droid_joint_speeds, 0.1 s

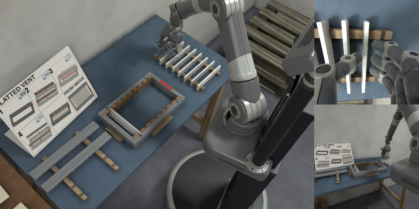R joints 37 37 1 99 -9 45 -36, 545 -341 70, 10 -3 -99, 96 -25 10, 16, tips 0 -21 176, 30 19 178, 0 18 178, -30 18 178. Torso joints 730. Camera 76 880 1392, 22 -54 -81, -89 -46 6

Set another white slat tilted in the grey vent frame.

[0.00, 0.11, 0.00, -0.01, 0.04, -0.12, 0.03, 0.90, 0.000, 0.000, 0.000, 0.000, 0.000, 0.000, 0.000, 0.000, 0.000, 0.000, 0.000, 0.000, 0.001]
